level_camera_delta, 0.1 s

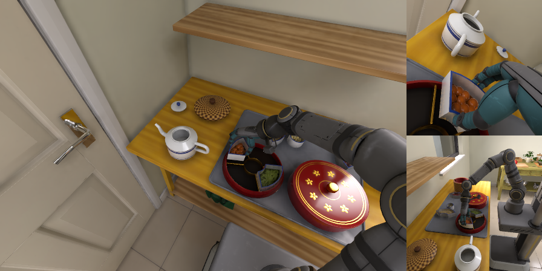R 133 539 374, -9 99 -10, -77 -1 64, 53, tips 13 8 105, 18 73 105, 4 73 105. Base. Camera 1439, 0 78 62, 100 0 0

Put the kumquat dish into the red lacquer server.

R500503499500500500485t503534492i499477497m500486498 B500500500
